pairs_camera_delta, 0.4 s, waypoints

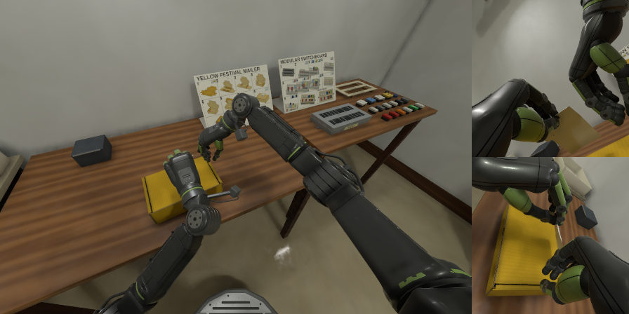R -86 3 614, -6 71 70, -100 0 -8, 6, tips 15 37 124, 21 58 126, 4 57 125, -13 58 122, -28 60 110. L -168 9 549, -42 -18 89, 23 92 30, 0, tips 16 -45 123, 22 -53 125, 5 -53 125, -12 -46 119, -27 -50 109. Base. Head 0 45. Camera 586, 0 -71 -71

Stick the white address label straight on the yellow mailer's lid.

R: position x=+1 y=+0 z=+0 rotation rx=+0.3 ry=+0.0 rz=+0.0 thumb thumb_x=+0 thumb_y=+0 thumb_z=+0 index index_x=+0 index_y=+0 index_z=+0 middle middle_x=+0 middle_y=+0 middle_z=+0 ring ring_x=+0 ring_y=+0 ring_z=+0 little little_x=+0 little_y=+0 little_z=+0 | L: position x=+1 y=+2 z=+2 rotation rx=+0.0 ry=+0.0 rz=+0.1 thumb thumb_x=+2 thumb_y=-30 thumb_z=-16 index index_x=-3 index_y=+22 index_z=-12 middle middle_x=+0 middle_y=+14 middle_z=-8 ring ring_x=+1 ring_y=+1 ring_z=+0 little little_x=+0 little_y=-1 little_z=+0 | base forward=+0 left=+0 turn_left=+0.0
